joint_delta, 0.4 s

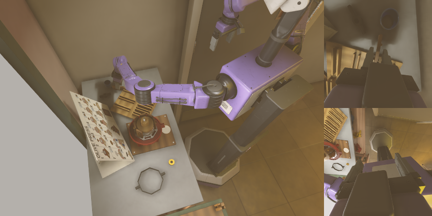R joints 156 14 78 106 5 -100 111, 259 40 432, 0 0 -100, 0 -100 0, 94. L joints 84 57 75 66 -75 -77 77, 592 487 52, 12 18 -98, 67 -74 -5, 26. Torso joints 798. Base. Camera -212 706 1085, 42 -30 -86, -55 -83 2

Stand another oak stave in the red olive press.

L495497497495498511496474 B500500500
